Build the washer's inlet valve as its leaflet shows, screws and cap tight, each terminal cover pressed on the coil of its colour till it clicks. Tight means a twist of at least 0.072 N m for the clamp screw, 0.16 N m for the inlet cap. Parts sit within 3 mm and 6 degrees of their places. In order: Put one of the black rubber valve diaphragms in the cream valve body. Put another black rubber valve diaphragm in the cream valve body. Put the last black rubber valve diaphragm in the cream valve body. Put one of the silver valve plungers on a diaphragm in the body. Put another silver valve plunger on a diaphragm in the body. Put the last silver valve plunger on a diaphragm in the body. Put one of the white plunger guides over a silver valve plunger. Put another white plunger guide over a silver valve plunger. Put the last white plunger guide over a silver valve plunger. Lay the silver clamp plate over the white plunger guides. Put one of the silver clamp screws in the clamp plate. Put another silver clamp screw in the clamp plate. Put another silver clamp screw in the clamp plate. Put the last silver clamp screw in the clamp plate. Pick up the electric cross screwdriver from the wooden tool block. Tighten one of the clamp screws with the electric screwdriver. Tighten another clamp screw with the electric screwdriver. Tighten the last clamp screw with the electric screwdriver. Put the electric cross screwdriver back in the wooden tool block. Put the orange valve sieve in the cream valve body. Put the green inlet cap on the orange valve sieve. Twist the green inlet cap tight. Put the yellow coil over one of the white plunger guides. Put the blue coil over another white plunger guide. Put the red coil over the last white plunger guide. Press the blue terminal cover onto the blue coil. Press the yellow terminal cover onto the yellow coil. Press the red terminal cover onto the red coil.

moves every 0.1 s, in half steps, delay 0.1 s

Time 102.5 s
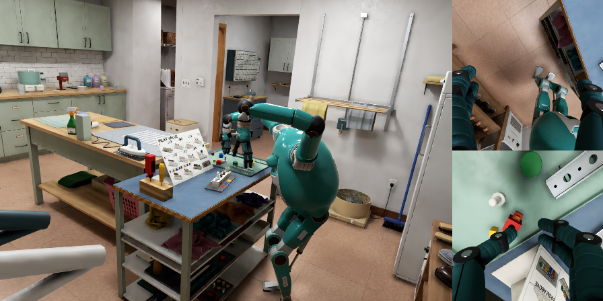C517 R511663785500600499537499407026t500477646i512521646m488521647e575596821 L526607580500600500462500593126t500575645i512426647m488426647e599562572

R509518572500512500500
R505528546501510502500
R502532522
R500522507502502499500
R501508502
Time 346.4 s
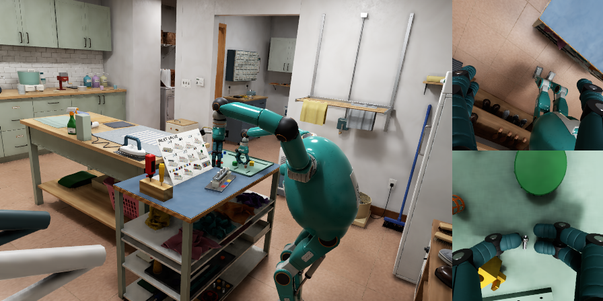C517 R545690797500600500430500571013t500484629i512515630m488515631e615613777 L499607577500600500503500600126t500575645i512426647m488426647e563561539

R495500507
R495500507
R495500507
R494500505
R494500505
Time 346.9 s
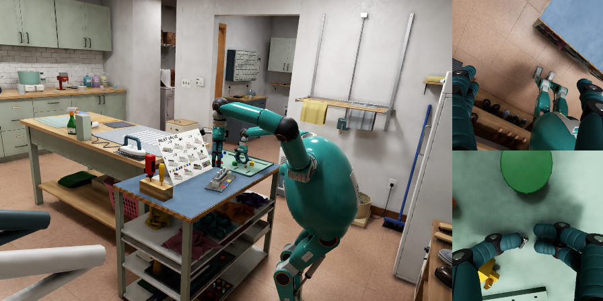C517 R544690799500600500430500571013t500484629i512515630m488515631e613614777 L499607577500600500503500600126t500575645i512426647m488426647e563561539

hold
R501500503
hold
hold
hold
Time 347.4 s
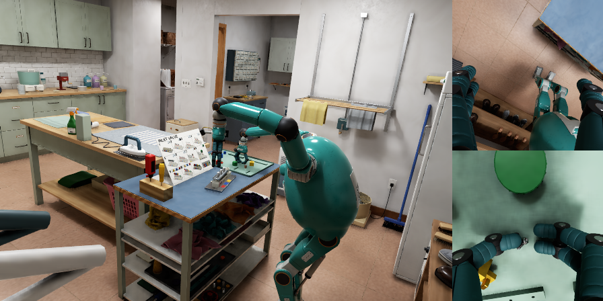C517 R543690800500600500430500571013t500484629i512515630m488515631e612614777 L499607577500600500503500600126t500575645i512426647m488426647e563561539

hold
R502500497500516500500
R503500495500530500500
R502500497500522500500
R501500498500508500500
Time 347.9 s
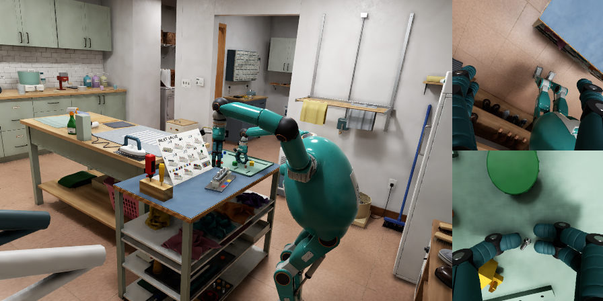C517 R543690799500600500440500580013t500484629i512515630m488515631e613614777 L499607577500600500503500600126t500575645i512426647m488426647e563561539

hold
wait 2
R500502500
R500504500
hold
R500502500
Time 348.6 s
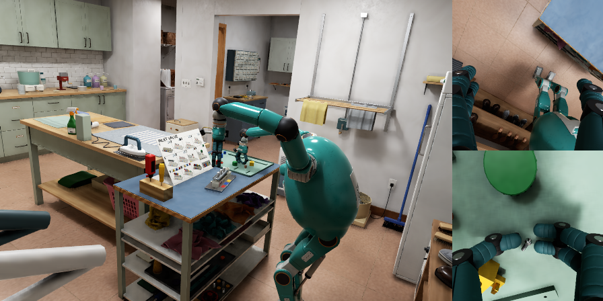C517 R543691799500600500441500581013t500484629i512515630m488515630e613614777 L499607577500600500503500600126t500575645i512426647m488426647e563561539

R500504500
hold
hold
Rt500505500i500495500m500495500
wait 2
Rt500503500i500496500m500496500
R500502500t500503501i500496501m500496501
Rt500498501i500496501m500500501
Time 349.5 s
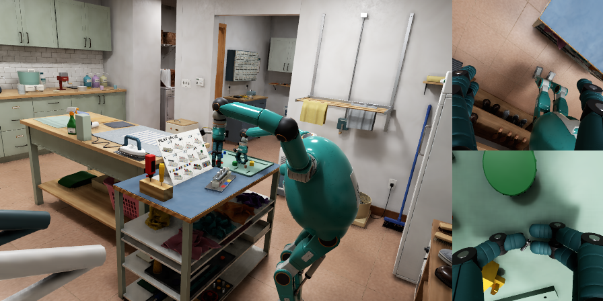C517 R543691799500600500441500581003t500489629i512510630m488510630e613614777 L499607577500600500503500600126t500575645i512426647m488426647e563561539

Rt500499500i500501500m500499500
Rt500501499i500500499m500498499
Rt500503498
Ri500499499
Rt500502499
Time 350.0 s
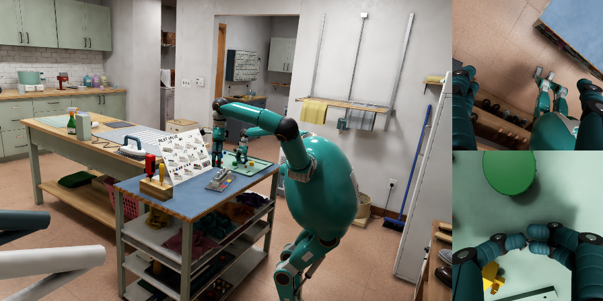C517 R543691799500600500441500581001t500490629i512507630m488508630e613614777 L499607577500600500503500600126t500575645i512426647m488426647e563561539

hold
hold
hold
Rt500501500
hold
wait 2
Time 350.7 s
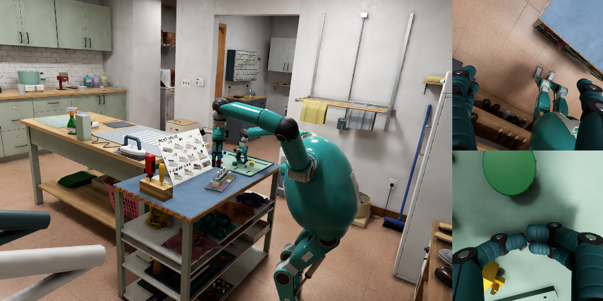C517 R543691799500600500441500581000t500490629i512507629m488508630e613614777 L499607577500600500503500600126t500575645i512426647m488426647e563561539

hold
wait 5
R500498500
R500492500
R500488500
R500486500i500499500m500497498
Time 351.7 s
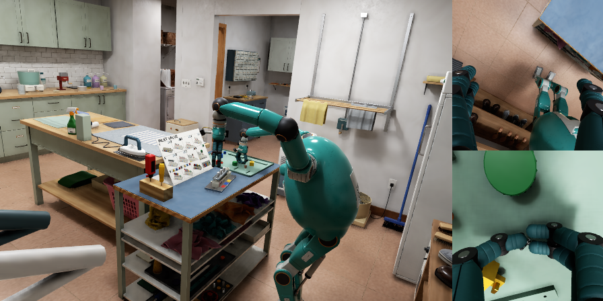C517 R543690799500600500441500581000t500490629i512507629m488509630e613614777 L499607577500600500503500600126t500575645i512426647m488426647e563561539

R500482500
R500476500
R500472500
R500472500
R500482500
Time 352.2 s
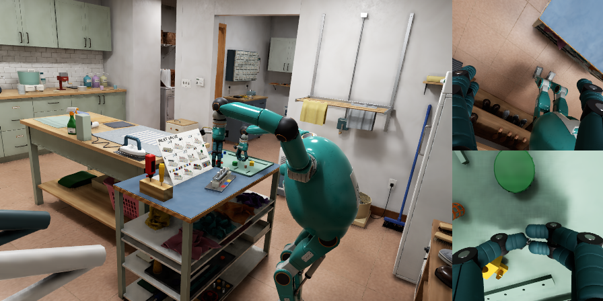C517 R543685799500600500441500581000t500490629i512506629m488508630e614612777 L499607577500600500503500600126t500575645i512426647m488426647e563561539

R500494500
hold
hold
R502474494498494499500
R505448482498482499500
R516444453500460500500
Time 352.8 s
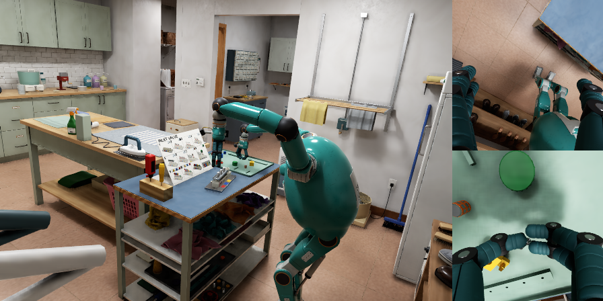C517 R544680799500600499440501580000t500490629i512506629m488508630e614610777 L499607577500600500503500600126t500575645i512426647m488426647e563561539

R528458422500438500500
R535466405500422500500
R536472399500416500500
R534476402498420499500e535474502
R531478410498428499500
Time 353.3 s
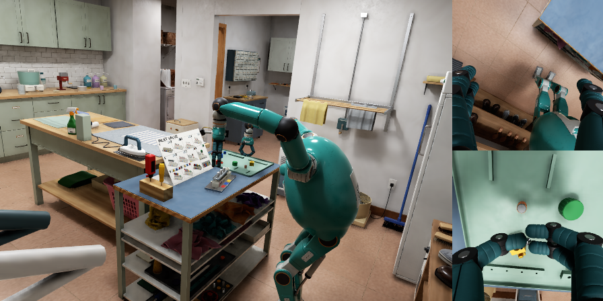C517 R551669779499600501406499534000t500490629i512506629m488508630e626603779 L499607577500600500503500600126t500575645i512426647m488426647e563561539

R526480421497440501500
R524482434498454499500
R515490461498474499500
hold
hold
